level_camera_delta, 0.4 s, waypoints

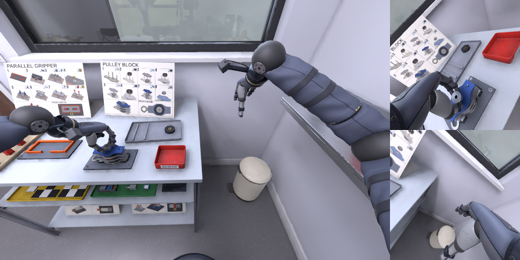R 172 287 470, 0 100 0, 11 0 99, 96, tips 15 -12 123, 21 106 124, 4 106 125, -13 107 122, -28 104 102. L -343 404 361, 0 100 0, -40 0 -92, 22, tips 15 -28 124, 24 -66 125, 6 -65 125, -10 -41 58, -21 -40 53. Base. Camera 490, 0 66 75, 100 0 0

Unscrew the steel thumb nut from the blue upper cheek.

R500500500 L501499500500416500485t502485496i499508498m500507497r500500499l500500500
